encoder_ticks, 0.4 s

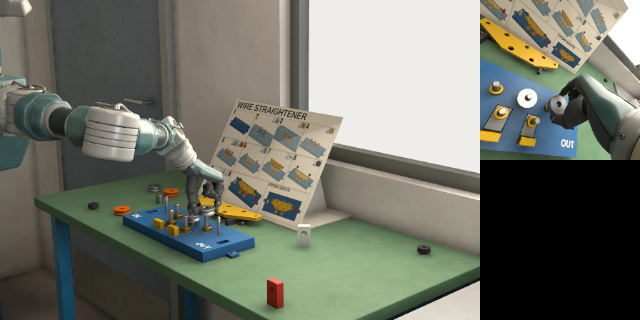R joints 84 99 -99 132 46 -60 65, 398 -373 84, -1 -1 -100, 95 -32 0, 24, tips 15 20 124, 15 73 125, 7 45 62, -10 43 56, -22 42 51. Torso joints 667. Base. Camera -767 -1571 602, 71 66 -23, 68 -74 -2
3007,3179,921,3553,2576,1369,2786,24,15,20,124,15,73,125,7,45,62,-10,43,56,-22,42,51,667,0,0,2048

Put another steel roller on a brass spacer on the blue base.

2984,3167,897,3544,2528,1392,2820,9,16,39,120,17,53,120,7,45,62,-11,42,56,-22,42,51,667,0,0,2048
